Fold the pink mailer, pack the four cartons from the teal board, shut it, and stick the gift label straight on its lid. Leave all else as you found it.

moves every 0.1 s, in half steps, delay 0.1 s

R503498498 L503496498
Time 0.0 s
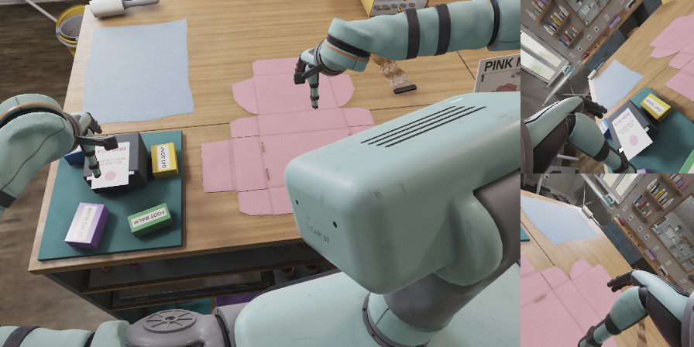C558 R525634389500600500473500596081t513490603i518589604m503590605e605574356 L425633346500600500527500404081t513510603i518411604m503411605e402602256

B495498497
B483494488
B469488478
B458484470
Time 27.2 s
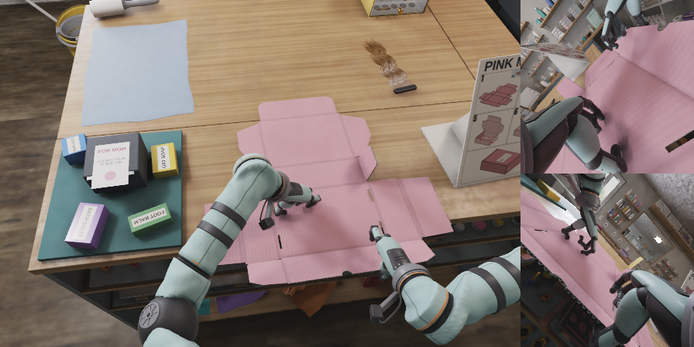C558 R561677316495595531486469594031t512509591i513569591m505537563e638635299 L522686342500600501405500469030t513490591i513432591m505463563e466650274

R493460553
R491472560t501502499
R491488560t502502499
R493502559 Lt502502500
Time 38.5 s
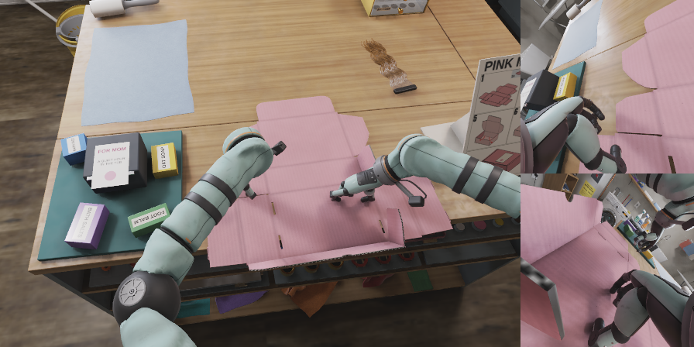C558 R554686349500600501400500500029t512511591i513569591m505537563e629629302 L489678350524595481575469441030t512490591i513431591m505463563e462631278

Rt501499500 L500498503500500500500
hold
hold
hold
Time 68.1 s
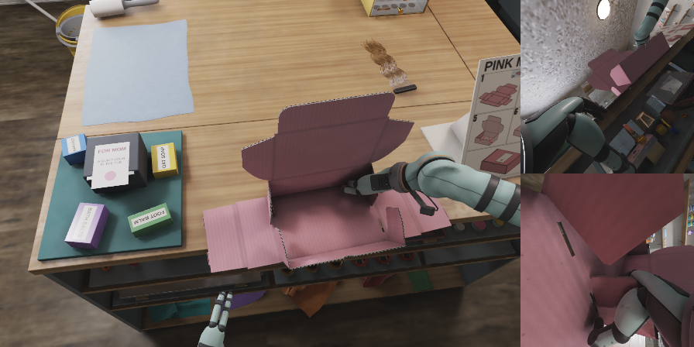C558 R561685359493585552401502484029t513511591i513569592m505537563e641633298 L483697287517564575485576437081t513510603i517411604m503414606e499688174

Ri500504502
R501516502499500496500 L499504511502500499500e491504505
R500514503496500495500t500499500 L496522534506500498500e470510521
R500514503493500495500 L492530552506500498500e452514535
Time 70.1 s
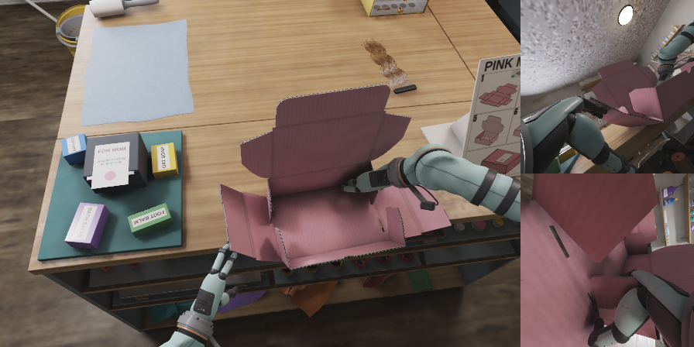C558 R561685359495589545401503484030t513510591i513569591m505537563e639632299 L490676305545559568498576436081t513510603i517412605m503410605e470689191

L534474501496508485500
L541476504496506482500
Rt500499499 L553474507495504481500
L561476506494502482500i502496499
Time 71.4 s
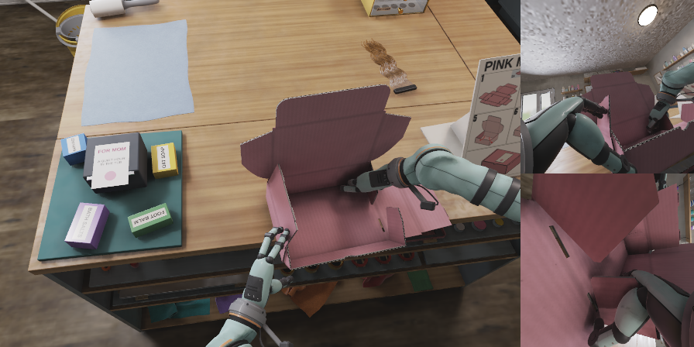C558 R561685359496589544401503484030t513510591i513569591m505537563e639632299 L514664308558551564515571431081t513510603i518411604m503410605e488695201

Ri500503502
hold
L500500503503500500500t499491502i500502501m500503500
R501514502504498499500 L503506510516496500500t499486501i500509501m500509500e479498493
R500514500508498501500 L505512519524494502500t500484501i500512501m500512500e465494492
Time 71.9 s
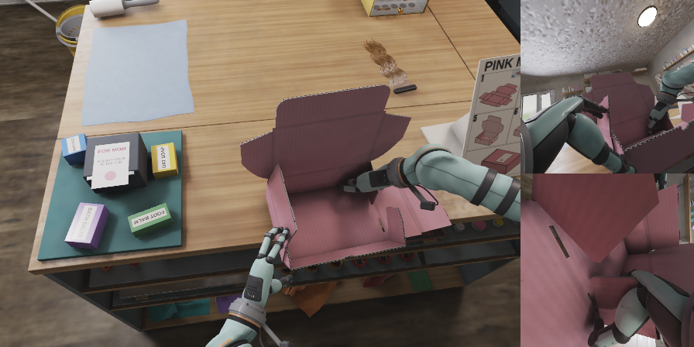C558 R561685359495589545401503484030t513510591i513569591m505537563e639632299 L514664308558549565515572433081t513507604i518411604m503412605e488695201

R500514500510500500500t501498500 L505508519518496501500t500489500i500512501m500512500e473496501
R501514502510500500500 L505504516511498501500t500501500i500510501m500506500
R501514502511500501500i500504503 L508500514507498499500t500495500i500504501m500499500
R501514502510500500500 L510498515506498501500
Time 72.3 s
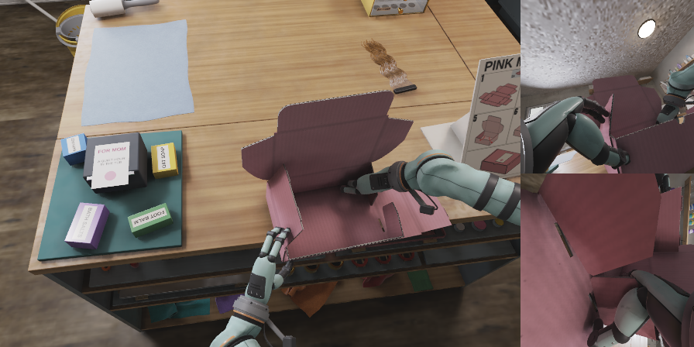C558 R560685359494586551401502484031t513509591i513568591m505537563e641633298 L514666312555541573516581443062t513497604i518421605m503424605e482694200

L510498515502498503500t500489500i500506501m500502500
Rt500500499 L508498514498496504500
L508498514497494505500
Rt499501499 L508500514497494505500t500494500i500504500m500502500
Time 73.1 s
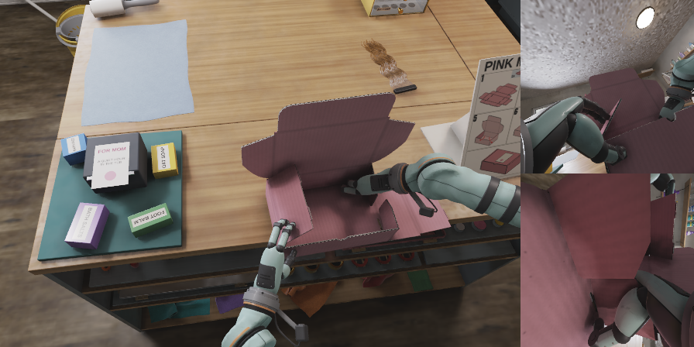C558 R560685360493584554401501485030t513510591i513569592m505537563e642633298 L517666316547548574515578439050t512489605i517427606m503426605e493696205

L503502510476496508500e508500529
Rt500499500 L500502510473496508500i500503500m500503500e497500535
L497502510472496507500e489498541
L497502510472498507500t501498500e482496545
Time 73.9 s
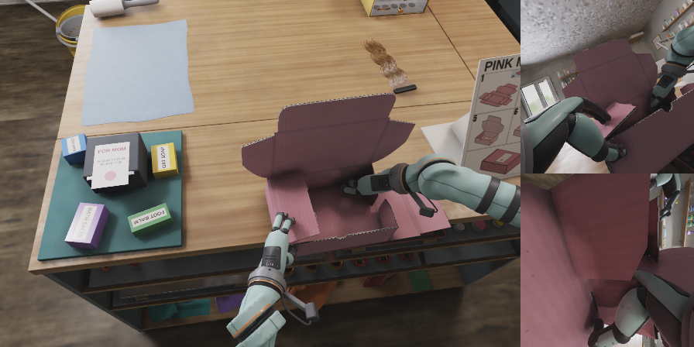C558 R561685360493584554401502485031t513510591i513570591m505537563e642633298 L517667318538576552512552416047t513488605i517429606m504427605e489695221

L505500506474496513500e483484559
Ri501502502 L505500506475496514500t499505500e486480560
Rt501500500 L505502506477496513500t499500500e488480555
L505504506477496510500t500504500e488480550
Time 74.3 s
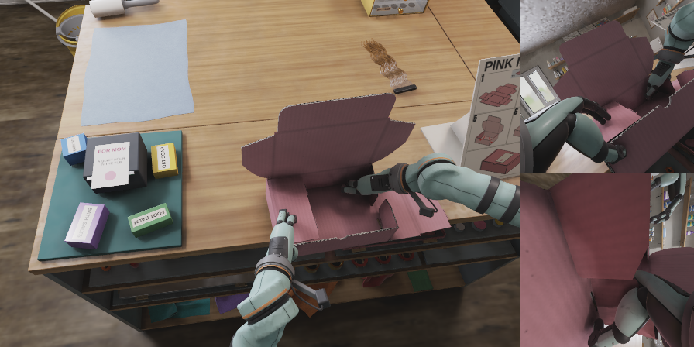C558 R561685360493584554401502485031t513510591i513569591m505537563e642633298 L518667318528588539510538408049t512490605i518429606m504427605e485691233

Ri501502501 L505504506477496510500e490478549
L506504508479496509500t501498500e490476546
L506506508479496509500e492476542
L505508506479498509500e498478540
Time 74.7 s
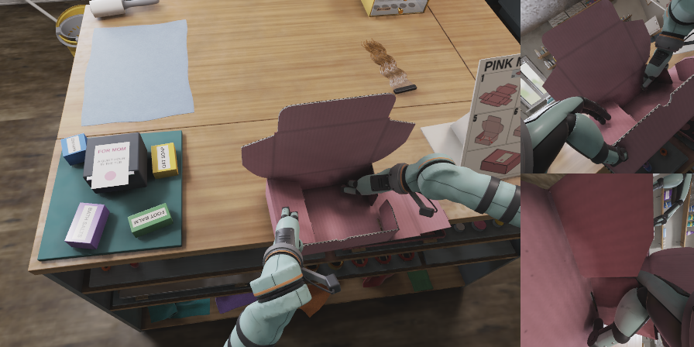C558 R561685360493584554401502485031t513510591i513569591m505537563e642633298 L519668319521594526511524404051t512491605i518429606m504428604e483687243

L505510506479498509500e510482535
L506510508479498509500e510482535
L505510506479500509500e502478534
Rt499501500 L502510506478500507500e497478532
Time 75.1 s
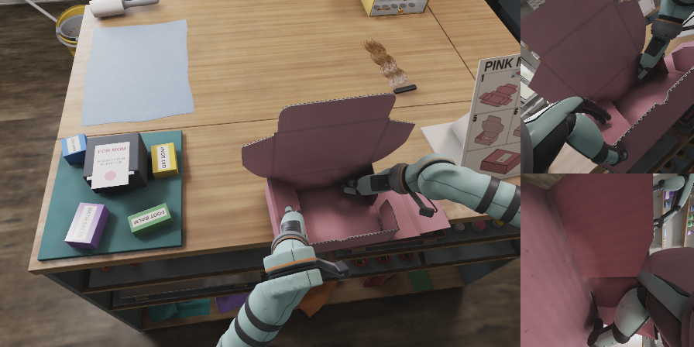C558 R561685360493584554401502485031t513510591i513569591m505537563e642633298 L520669320514598512511511401050t512491605i518429606m504428604e483682251

L502510506479498506500e499478531
L502510506478498507500e508480527
Ri501501502 L502512506472500509500e513476530
L502514506469500509500e504470535
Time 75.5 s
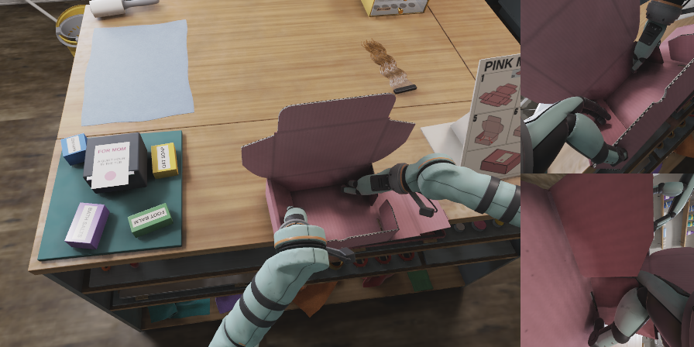C558 R561685360493584554401502485030t512511591i513570591m505537563e642633298 L521671320509600496511495401050t512491605i518429606m504428605e483678258

L501514504470502511500e488464537
Rt501499499 L498512504476502511500e476462534
Ri501500501 L498508504487500505500e480474520
Le494492505
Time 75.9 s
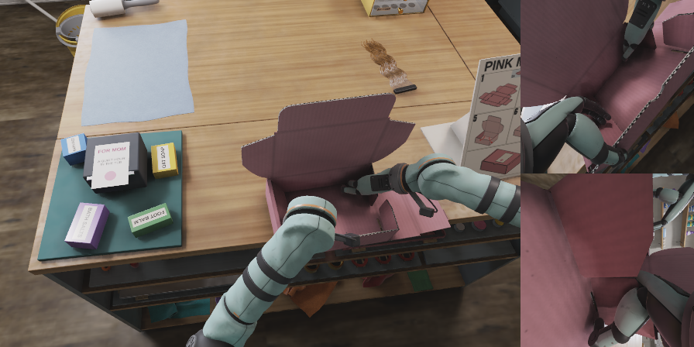C558 R561685360493584554401502485030t513511591i513569592m505537563e642633298 L521674320501597477511477403052t512493604i518429606m504429605e481670265

hold
hold
Rt500499500 L493504498503512500500e495510491
L488504494507526502500e486514483
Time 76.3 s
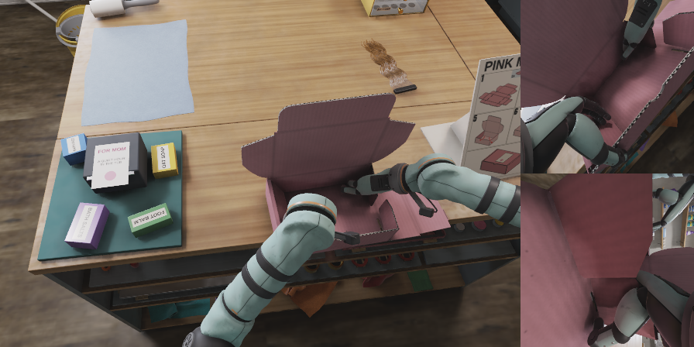C558 R561685360493584554401502485030t513510591i513569591m505537563e642633298 L521674321501597477509477403051t512493604i518429606m504429605e480669266

L485504494510530503500e475512481
L486504495511530501500e467506480
L488504494511532501500e471508479
Rt499499500 L489502493511532501500t499499500
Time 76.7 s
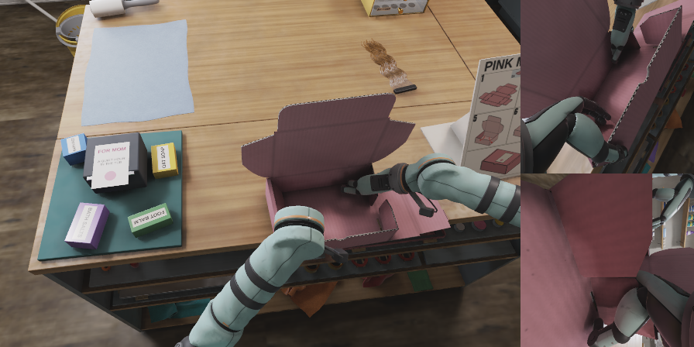C558 R561685360493584554401502485030t513510591i513569591m505537563e642633298 L519675320494599485488484402048t514489605i518429606m504429605e475671263

L489502493511532501500t499504500
L489502493508534501500
Ri502500501 L489502493508534501500i500499500
L490504490508534501500m499501500
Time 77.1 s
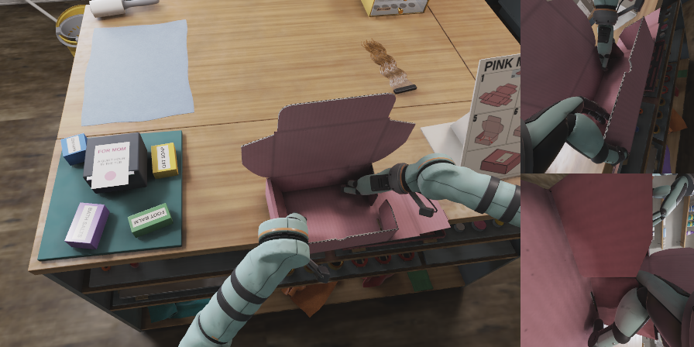C558 R561685360493584554401502485031t512509591i513569591m505537563e642633298 L516675318490599494464491407051t513492605i518429606m504427605e471673258

Rt500500499 L490502490508536501500m499502500
Rt500501499 L491502492508536501500t500501500e490512480
L491502495508534501500m499504500
L489502499508534501500
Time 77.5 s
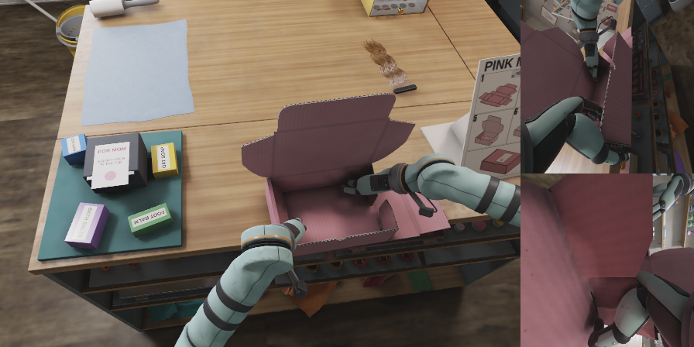C558 R560685360493584554401502485030t512510591i513569591m505537563e642633298 L515676317489599504440497420054t513493605i518428606m503425605e468675253

L489500509507534505500m499505500
L486498518506532508500
Ri502499501 L483498531505532509500m500505500
Rt501499500 L484498541505532509500e506484523
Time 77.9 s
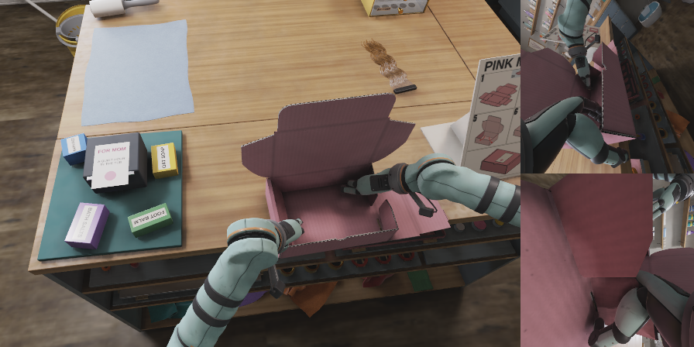C558 R560685360493584554401502485030t513511591i513569591m505537563e642633298 L512676319487598512422497437053t513493605i518428606m503428605e465674253

L486498544505532509500e511484527
L489498541505530509500
Rt500499500 L490502539505526506500
L489506534506524501500
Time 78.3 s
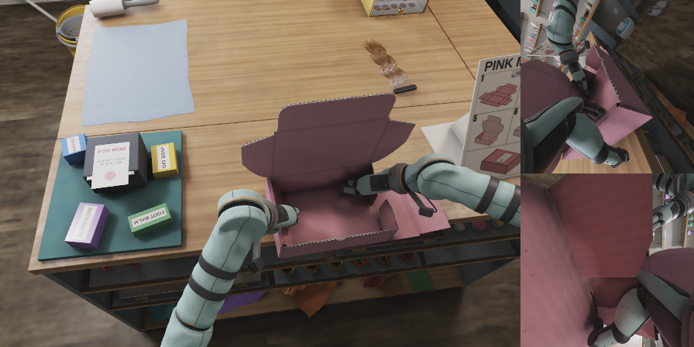C558 R560685360493584554401502485030t513510591i513569591m505537563e642633298 L509676329484597518410493458052t513493605i518428606m504429605e466670258

L487508535504522499500m499502500
L487510535503520498500
L492506522502512499500
Lm499502499
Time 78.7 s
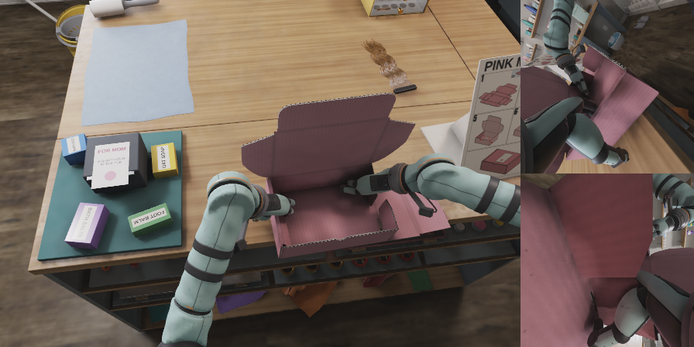C558 R560685360493584554401502485031t513510591i513569591m505537563e642633298 L507678336489597523404496473053t513493605i518427606m503428605e468668262

L498502501m500502499
Li500501500
Lt500498500i500499500m500501500
L500502500500502500500t500496500m500500501
L503504500499504498500
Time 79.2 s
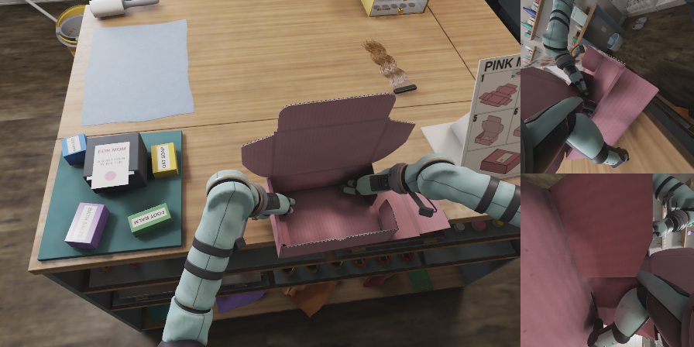C558 R560685360493584554401502485031t513509591i513569591m505537563e642633298 L507678336489597524404495474053t513493605i518427606m503428605e468667262

Rt499501499 L503506500496504498500t500496500
L503506500497504500500t500496500
Rt499501500 L503504500497506500500t500496500
Ri502500501 L504502499t500496500m500501500
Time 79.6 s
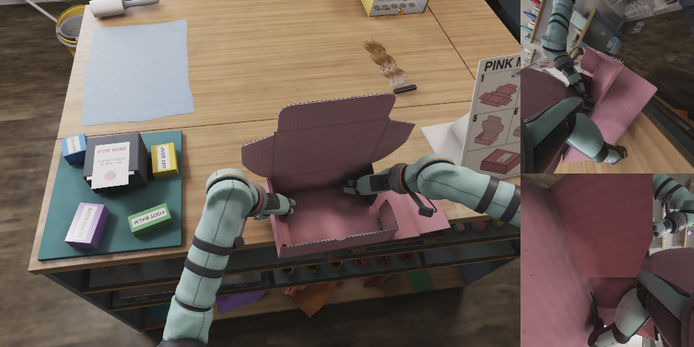C558 R560685360493584554401502485030t513510591i513569591m505537563e642633298 L508679336491597523403496477050t513489605i518426605m503427606e469667263

Rt500499500 L503502500499504498500t500496500
L500500500499504498500
L500500500t500497500
Lt500497500i500499500
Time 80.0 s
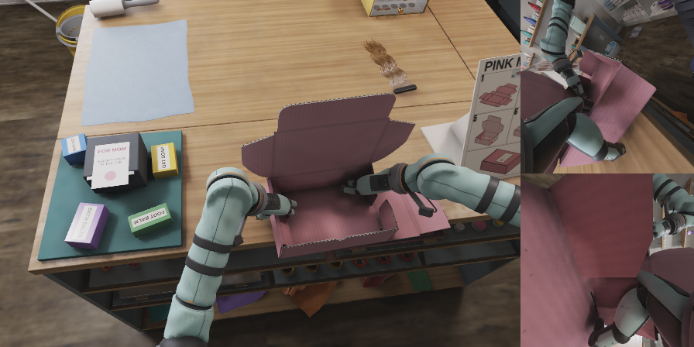C558 R560685360493584554401502485030t512510591i513569591m505537563e642633298 L508680336493597522402497481046t513484605i518426605m503427606e469667263

Lt500497500
Lt500497500
Lt500497500
Ri502500502 Lt500497500
Lt499497500
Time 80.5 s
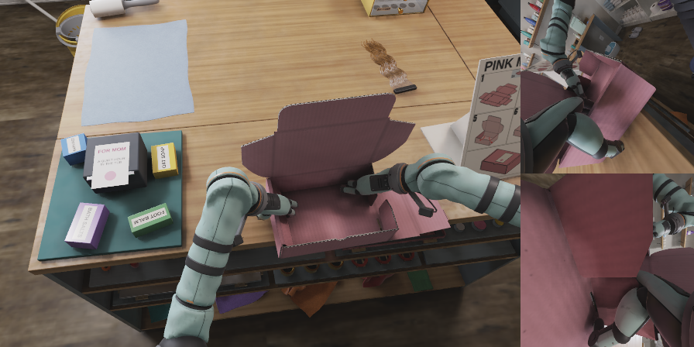C558 R560685360493584554401502485030t513510591i513569591m505537563e642633298 L508680336493597522402497481042t513480605i518425605m503427605e469667263

Rt501500500 Lt499497500
Lt500496500
hold
Lt500497500
Lt500497500
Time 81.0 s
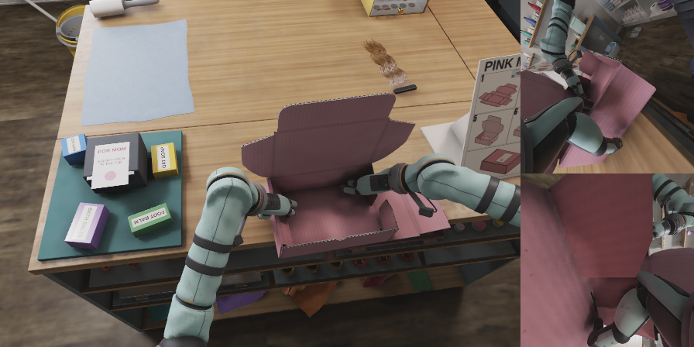C558 R560685360493584554401502485030t513510591i513569591m505537563e642633298 L508680336493597522402497481038t513476605i518425605m503427605e469667263

Ri502501501
Lt500497500
Rt499500500 Lt500497500
L500500500t500496500
L500502500t500496500
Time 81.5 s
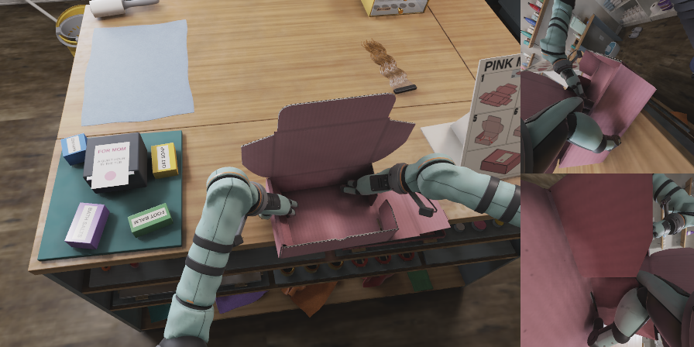C558 R560685360493584554401502485030t513510591i513569591m505537563e642633298 L508680336493597522402497481033t513472605i518425605m503427605e469667263

L500504500t500496500
Lt500500499
Lt501490496i500507500m501504499
Lt502480491i500515500m501509499
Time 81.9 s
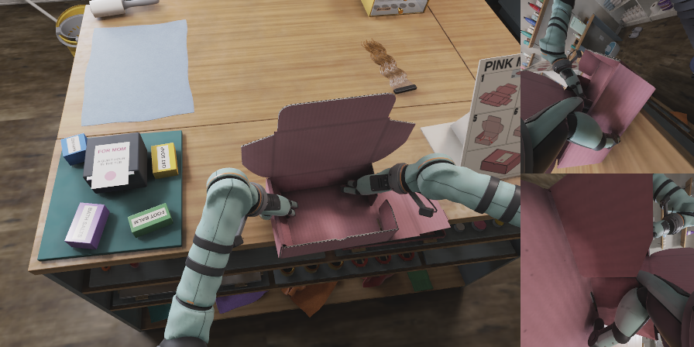C558 R560685360493584554401502485030t513510591i513569591m505537563e642633298 L508680336493597522402497481032t513470605i518425605m503427605e469667263

Lt503473486i500520498m501511498
Lt503475487i499516498
Lt503475487i499516497m500509498
Li499515498
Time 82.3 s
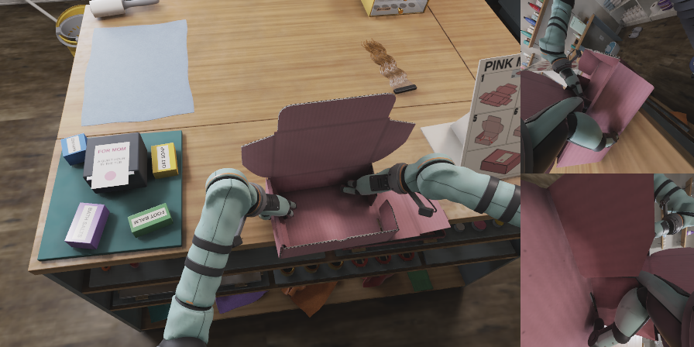C558 R560685360493584554401502485030t513510591i513568591m505537563e642633298 L508681336493597522402497481022t513466603i518431606m504432605e469667263

hold
hold
hold
hold
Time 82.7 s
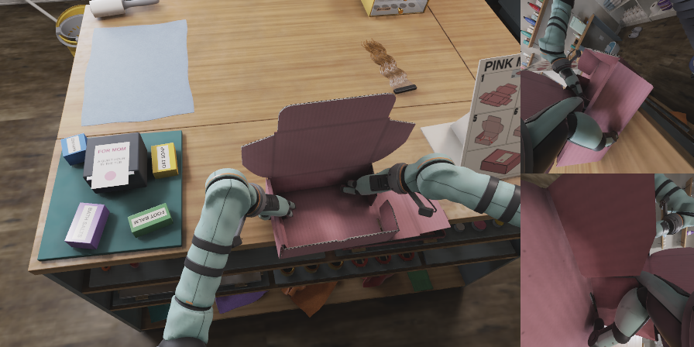C558 R560685360493584554401502485030t513510591i513568591m505537563e642633298 L508681336493597522402497481019t513465603i517434605m504434604e469667263

hold
hold
Ri501502502
hold
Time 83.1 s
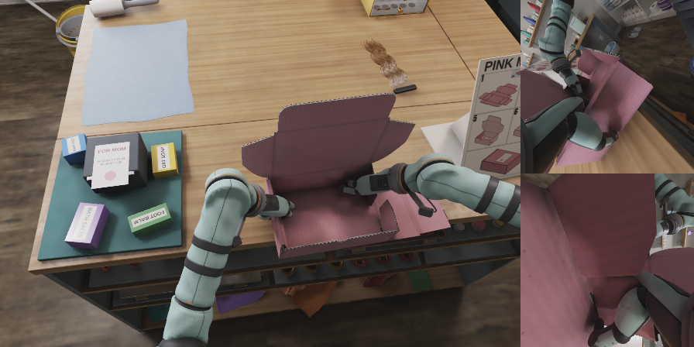C558 R560685360493584554401502485030t513510591i513568591m505537563e642633298 L508681336492597522402497481018t513465603i517434605m504435604e469667263

Rt501500500
Ri502503502
Lt503477488i500511498m500504499
hold
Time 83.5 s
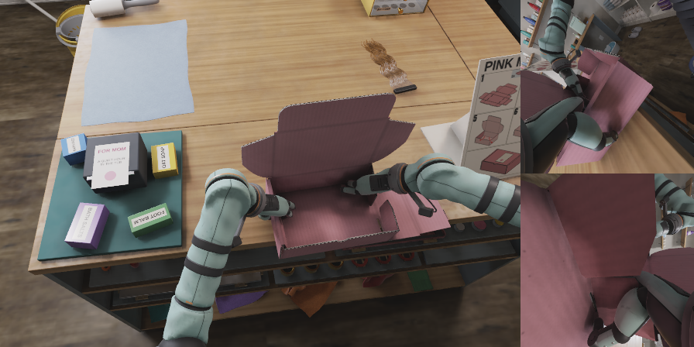C558 R560685360493584554401502485030t513510591i513568591m505537563e642633298 L507681336492597522402497481017t513465603i517435605m504435604e469667263

hold
Rt499500500
hold
hold
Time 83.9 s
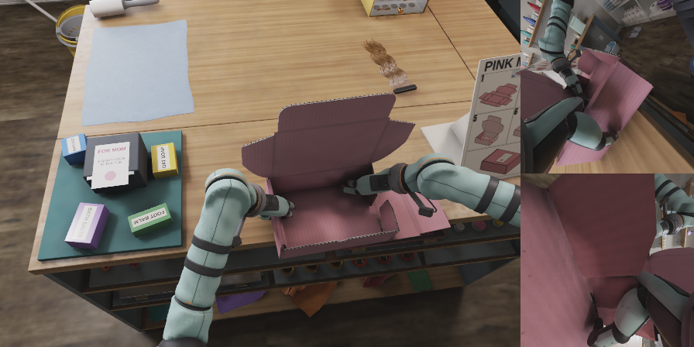C558 R560685360493584554401502485030t513510591i513568591m505537563e642633297 L507681336492597522402497481017t513464603i518435605m504435604e469667263

Ri502504502
hold
Ri501504501 Lt503478489
hold
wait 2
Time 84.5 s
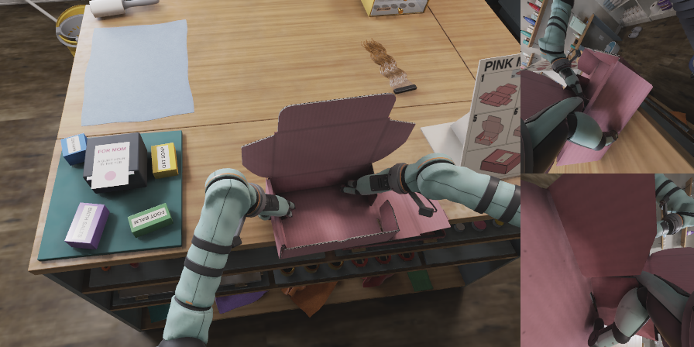C558 R560685360493584554401502485030t513510591i513569591m505537563e642633297 L507681336492597522402497481017t513464603i518435605m504435604e469667263

hold
L504498502
Ri501504502 Lm500504500
hold
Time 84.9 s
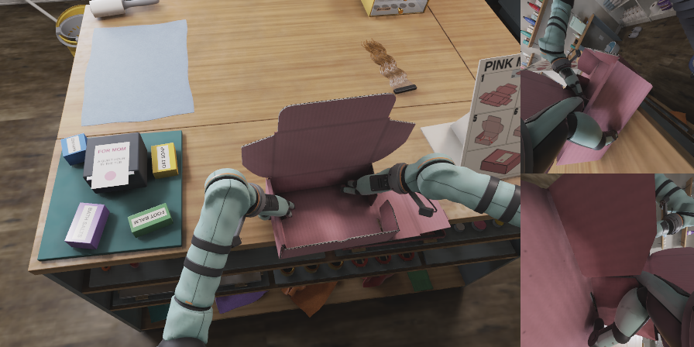C558 R560685360494584554401502485030t513510591i513569591m505537563e642633297 L507681336492597522402497481016t514464603i518435605m504435604e469667263

L506496501
hold
L504498502
hold
Lt502480489
Rt501500500
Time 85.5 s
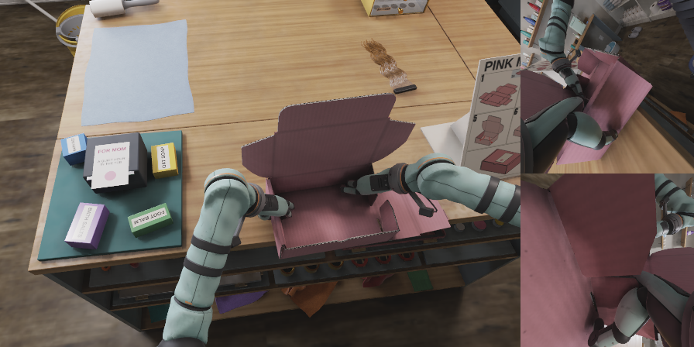C558 R560685360493584554401502485030t513510591i513569591m505537563e642633297 L507681336492597522402497481015t514463603i518435605m504435605e469667263

hold
Lt502477489i500514497m500508498
L503496500
hold
L503498500m500505499
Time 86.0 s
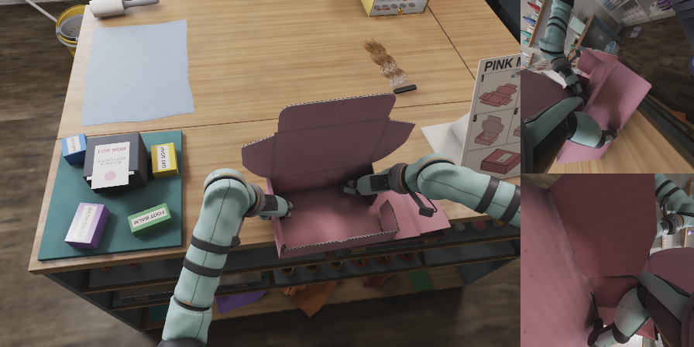C558 R560685360493584554401502485030t513510591i513569591m505537563e642633297 L507681336492597522402496481011t514461603i518438605m504438604e469667263

L503496500
L503496500
Rt499500500 L503496500t502478489i499512497m500507499
L500496500
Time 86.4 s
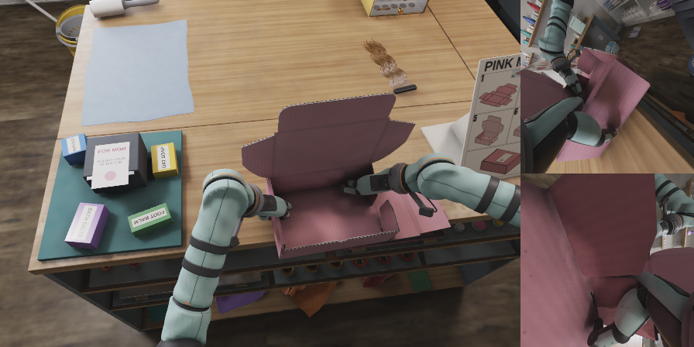C558 R560685360493584554401502485030t513510591i513569591m505537563e642633298 L506681336492597522402496481008t514459602i518439605m504438604e468667262

Li499513496m500507498
Lt502478490i499513497m500507498
Li499512497m500507498
Lt502477489
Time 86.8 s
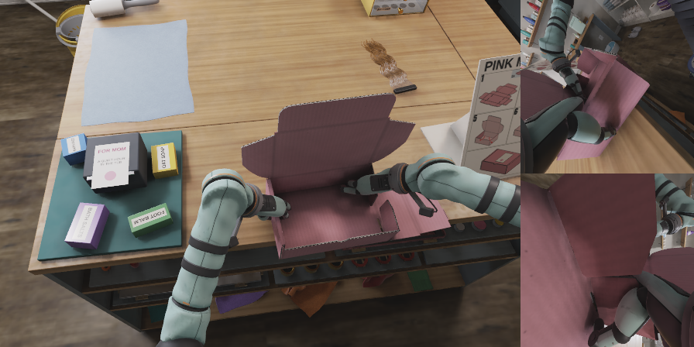C558 R561685360493584554401502485030t512510591i513569591m505537563e642633297 L506681336492597521402496481004t513458603i518441604m504441604e468667262

hold
Lt503477488i500512496
Ri502503502 L504498502498502507500e509498508
Rt501500500 L504498502497500512500
L507500502497500515500
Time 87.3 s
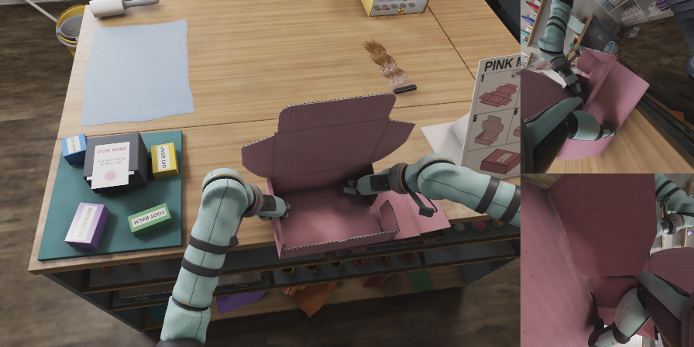C558 R561685360493584554401502485030t512510591i513569591m505537563e642633298 L506680336490597521402494482004t513457604i518441604m503441605e468667263

L506500501498500517500
L506500501498500517500
L506500501497500515500
L504500502497500510500
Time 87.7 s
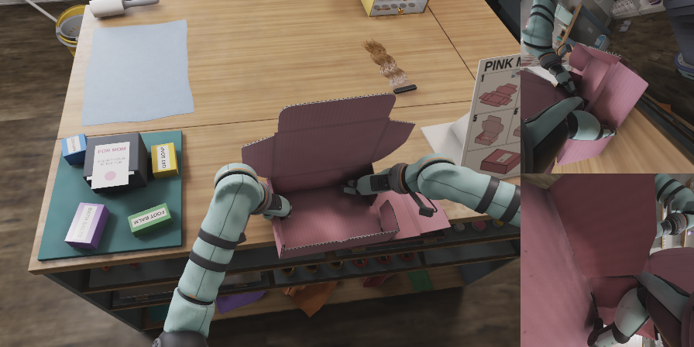C558 R561685360493584554401502485030t513510591i513569591m505537563e642633298 L506680336479596519403482482004t514458604i518441604m503441604e469664266

hold
hold
R504488489500502497500t499500500
R508458478499504498500
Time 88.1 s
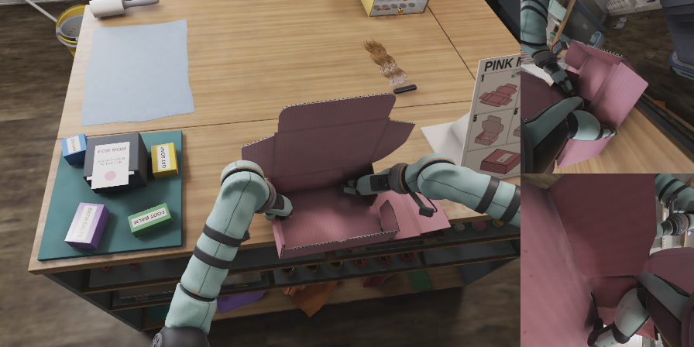C558 R560685360493584554401502485030t513510591i513569591m505537563e642633298 L506680336475595518404478482004t514458604i518441604m503441604e469663267

R512426470493504498500i500500501e523444497
R515410460482502496500i499498499e520434497
R515414460477500500500i498497498e518446494
R515426468477498506500e517462492
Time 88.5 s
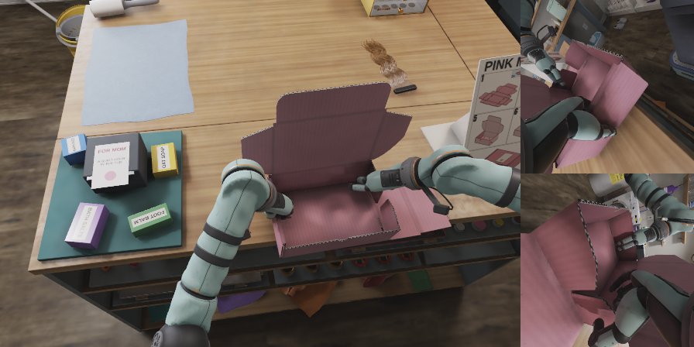C558 R563672354496587549401503488031t512510591i514571593m505537563e647622297 L507680336475595518404478482004t514458604i518441604m503441604e469663267

R520442474476498508500
R523460474477500510500
R530476474484508515500 L500502497501502502500
R542492472489516521500
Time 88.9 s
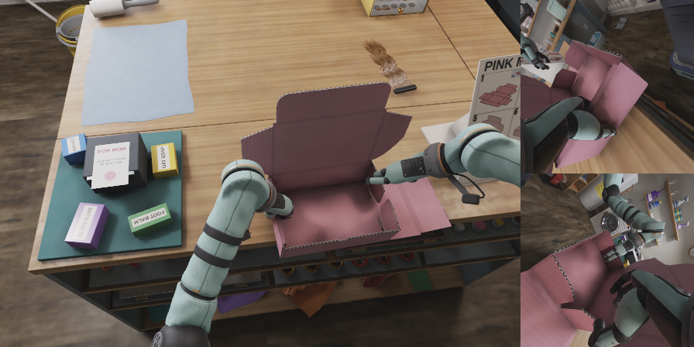C558 R567660347491594534401495487030t512510591i513569591m505537563e652616294 L507680336475595518404478482004t514458604i518441604m503441604e469663266

R555500472491522525500 L500500497500502503500
R563504474490524526500 L499500498498504501500
R565504472490526526500 L499500498500504500500
R562506472493526526500 L499500498500504500500
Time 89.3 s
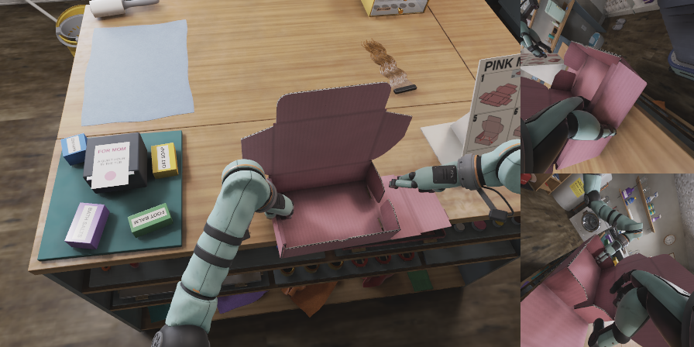C558 R579660342480594529403478504030t512510591i513569591m505537563e666618284 L507680336475595518404478484004t514458604i518441604m503441604e469663267

R555508472493524526500 L499502498498504501500t501477487
R545508473493524526500 L499502498500504503500
R533510471500522526500
R525514470507520525500
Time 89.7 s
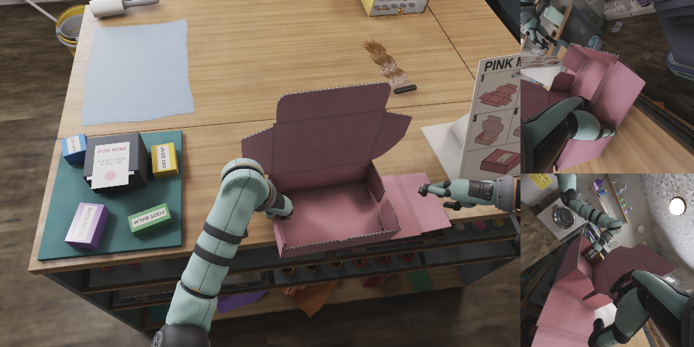C558 R591662336467590528412460524030t512510591i513569591m505537563e678619270 L506680336476595519403478487004t514457604i518440604m503441604e469662267

R523520467511520527500 L499502498500500500500
R523526467513518526500 L499504498
R523532467513518526500
R524538466513520526500
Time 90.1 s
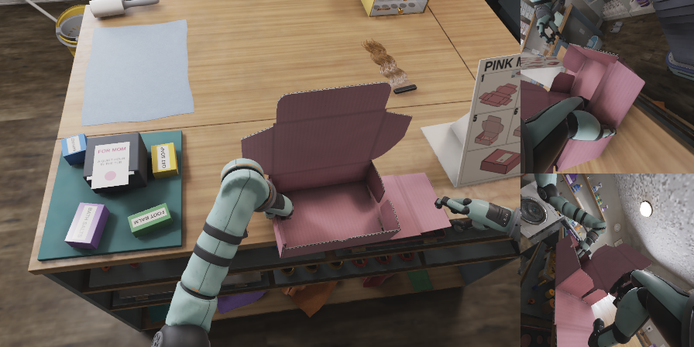C558 R596666330455580540426442533030t512510591i513569591m505537563e684627257 L506680336476595520403478487004t514457604i518440604m503441604e469663267

R526544465515522526500 L499504498
R524550463515522526500
R522556463517522525500e420662372 L499506498
R519562462517522525500e383654373
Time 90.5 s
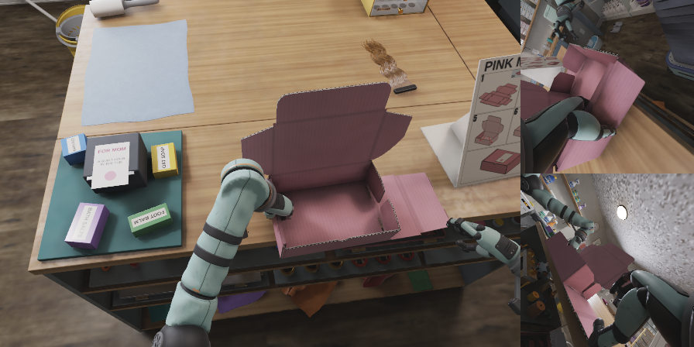C558 R602675323448566554444426537030t512510591i513569591m505537563e682656234 L507680336476595520403478487004t514457604i518440604m503441604e469663267

R514568463517522525500e352634382
R510572464517522525500e335602403
R504576464518522526500e334572427
R500574467517520525500
